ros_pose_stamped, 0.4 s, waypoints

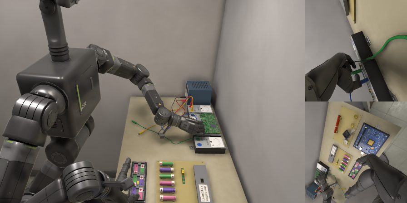R 302 -264 251, 19 94 -29, 23 -33 -92, 96, tips 15 -12 123, 21 106 124, 4 106 125, -13 107 122, -28 104 102. L 532 273 66, 64 67 -38, -72 69 1, 9, tips 17 -30 106, 18 -64 108, 6 -43 74, -10 -40 66, -21 -39 59. Base. Camera 441 -748 835, -13 84 -52, 99 16 1
right_pose: {position: {x: 0.3021, y: -0.2644, z: 0.2514}, orientation: {x: -0.803, y: -0.038, z: -0.144, w: 0.577}}
right_gripper: {position: 0.0960}
right_thumb: {thumb_x: 0.0149, thumb_y: -0.0120, thumb_z: 0.1231}
right_index: {index_x: 0.0211, index_y: 0.1056, index_z: 0.1242}
right_middle: {middle_x: 0.0040, middle_y: 0.1063, middle_z: 0.1253}
right_ring: {ring_x: -0.0125, ring_y: 0.1067, ring_z: 0.1216}
right_little: {little_x: -0.0282, little_y: 0.1044, little_z: 0.1022}
left_pose: {position: {x: 0.5324, y: 0.2734, z: 0.0658}, orientation: {x: -0.323, y: 0.765, z: 0.221, w: 0.512}}
left_gripper: {position: 0.0093}
left_thumb: {thumb_x: 0.0171, thumb_y: -0.0296, thumb_z: 0.1063}
left_index: {index_x: 0.0179, index_y: -0.0644, index_z: 0.1078}
left_middle: {middle_x: 0.0061, middle_y: -0.0434, middle_z: 0.0744}
left_ring: {ring_x: -0.0100, ring_y: -0.0402, ring_z: 0.0658}
left_little: {little_x: -0.0215, little_y: -0.0388, little_z: 0.0595}
base: {forward: 0.0000, left: 0.0000, turn_left: 0.000}

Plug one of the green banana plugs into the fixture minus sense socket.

right_pose: {position: {x: 0.3021, y: -0.2644, z: 0.2514}, orientation: {x: -0.803, y: -0.039, z: -0.144, w: 0.577}}
left_pose: {position: {x: 0.5324, y: 0.2741, z: 0.0655}, orientation: {x: -0.322, y: 0.765, z: 0.222, w: 0.511}}
left_gripper: {position: 0.0065}
left_thumb: {thumb_x: 0.0176, thumb_y: -0.0321, thumb_z: 0.1063}
left_index: {index_x: 0.0179, index_y: -0.0609, index_z: 0.1078}
left_middle: {middle_x: 0.0065, middle_y: -0.0440, middle_z: 0.0746}
left_ring: {ring_x: -0.0100, ring_y: -0.0401, ring_z: 0.0655}
left_little: {little_x: -0.0215, little_y: -0.0389, little_z: 0.0593}
